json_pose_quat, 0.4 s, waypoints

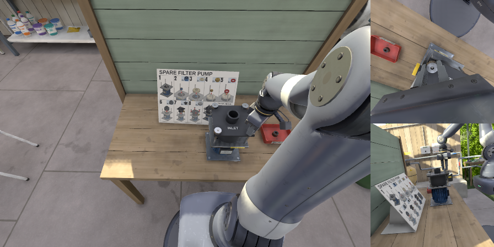R 386 -89 257, 0 0 -100, -71 70 0, 25. Base. Camera 13 157 799, 59 2 -81, 4 -100 0
{"arm": {"position": [0.386, -0.089, 0.257], "rotation": [0.002, -0.385, 0.923, 0.001], "gripper": 0.025}, "base": [0.000, 0.000, 0.000]}

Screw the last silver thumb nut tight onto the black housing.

{"arm": {"position": [0.385, -0.089, 0.256], "rotation": [-0.003, -0.061, 0.998, 0.001], "gripper": 0.000}}
